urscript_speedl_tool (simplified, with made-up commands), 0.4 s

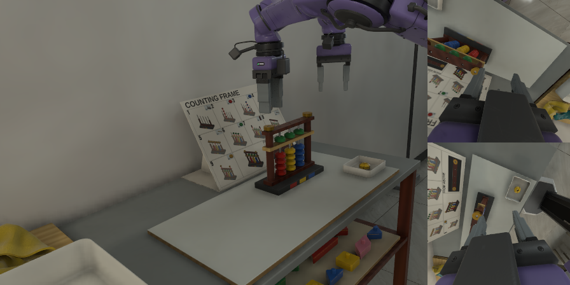R 345 188 1097, 0 100 0, 96 0 -29, 60. L 128 189 899, 0 100 0, -54 0 -84, 60. Base. Camera 466, -2 29 96, 100 8 0

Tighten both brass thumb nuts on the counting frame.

halt
